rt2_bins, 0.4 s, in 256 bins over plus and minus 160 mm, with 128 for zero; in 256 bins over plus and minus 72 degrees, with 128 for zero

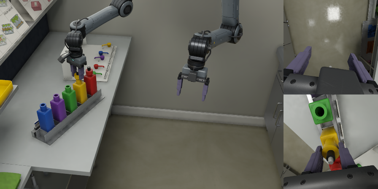R 477 -278 216, 1 -3 -100, 19 -98 3, 39. L 343 352 359, 16 7 -99, 42 -91 0, 94. Base. Camera 1275 989 1183, -57 -57 -60, -71 70 1

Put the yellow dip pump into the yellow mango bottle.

0 127 130 116 131 128 128 255 128 128 128 128 128 128 0 128 128 128
